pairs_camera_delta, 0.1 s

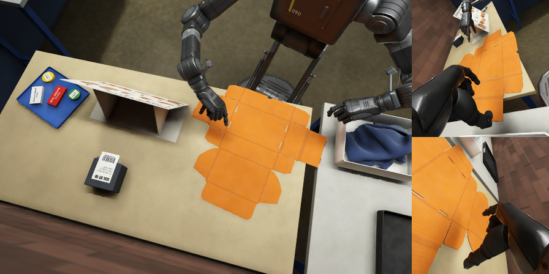R 31 -78 976, -5 66 75, 85 43 -31, 72, tips 15 -12 123, 15 105 124, 6 44 74, -10 40 66, -21 39 60. L 504 -83 918, -11 32 94, 99 2 11, 43, tips 15 -6 120, 15 -85 121, 6 -44 74, -10 -40 66, -22 -39 60. Base. Camera 1818, -2 -32 -95

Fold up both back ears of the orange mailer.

R: position x=+0 y=+0 z=+0 grip=+1 thumb thumb_x=+0 thumb_y=+0 thumb_z=+0 index index_x=+0 index_y=+0 index_z=+1 middle middle_x=+0 middle_y=+0 middle_z=+0 ring ring_x=+0 ring_y=+0 ring_z=+0 little little_x=+0 little_y=+0 little_z=+0 | L: position x=-21 y=-4 z=+32 rotation rx=-1.2 ry=+2.6 rz=+14.2 grip=-4 thumb thumb_x=+0 thumb_y=-4 thumb_z=-7 index index_x=+0 index_y=+3 index_z=-9 middle middle_x=+0 middle_y=+0 middle_z=+0 ring ring_x=+0 ring_y=+0 ring_z=+0 little little_x=+0 little_y=+1 little_z=+0 | base forward=+0 left=+0 turn_left=+0.0
